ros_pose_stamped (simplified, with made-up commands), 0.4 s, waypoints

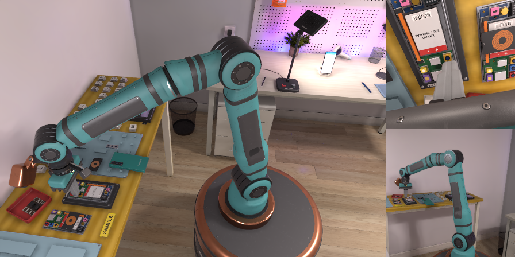R 601 391 44, 0 0 -100, -19 98 0, 0. Camera 63 769 809, 24 -70 -67, -95 -32 0
pose: {position: {x: 0.6008, y: 0.3912, z: 0.0441}, orientation: {x: 0.095, y: -0.995, z: 0.001, w: 0.001}}
gripper: {position: 0.0000}

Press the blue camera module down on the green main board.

pose: {position: {x: 0.6034, y: 0.3906, z: 0.0320}, orientation: {x: 0.095, y: -0.995, z: 0.002, w: 0.000}}
gripper: {position: 0.0002}
